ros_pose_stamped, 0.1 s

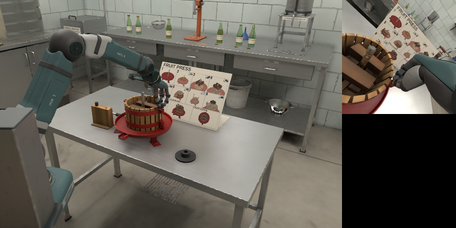R 569 -381 178, -2 -2 -100, 81 -58 0, 2, tips 15 38 124, 21 49 124, 3 60 125. Base. Camera -631 -428 716, 90 0 -44, 0 -100 1
pose: {position: {x: 0.5686, y: -0.3806, z: 0.1784}, orientation: {x: 0.889, y: 0.457, z: -0.015, w: 0.006}}
gripper: {position: 0.0022}
thumb: {thumb_x: 0.0149, thumb_y: 0.0376, thumb_z: 0.1238}
index: {index_x: 0.0208, index_y: 0.0491, index_z: 0.1239}
middle: {middle_x: 0.0030, middle_y: 0.0604, middle_z: 0.1252}
base: {forward: 0.0000, left: 0.0000, turn_left: 0.000}

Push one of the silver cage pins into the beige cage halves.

pose: {position: {x: 0.5680, y: -0.3806, z: 0.1783}, orientation: {x: 0.889, y: 0.458, z: -0.016, w: 0.006}}
gripper: {position: 0.0000}
thumb: {thumb_x: 0.0149, thumb_y: 0.0554, thumb_z: 0.1169}
index: {index_x: 0.0204, index_y: 0.0464, index_z: 0.1229}
middle: {middle_x: 0.0047, middle_y: 0.0453, middle_z: 0.1181}
